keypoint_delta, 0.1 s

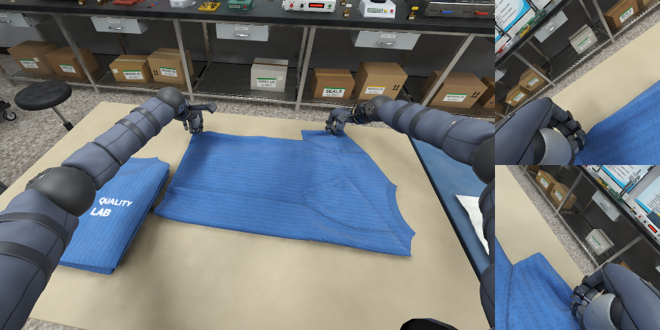R 318 535 633, -3 99 10, -31 -10 95, 0, tips 17 51 119, 20 61 126, 5 54 124, -13 51 121, -28 53 109. L -176 509 604, 0 100 1, -7 1 -100, 0, tips 17 -50 120, 20 -62 126, 4 -55 124, -12 -51 122, -28 -53 110. Base. Head -7 49. Camera 551, 0 75 66, 100 0 0

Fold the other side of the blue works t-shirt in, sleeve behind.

R500494499500499499500500499t503525484i499473488m501490495r500500500l500500500 L500497499500501497501500506t504473483i500527489m501510495r500499500l500500500 B500500500 E500500
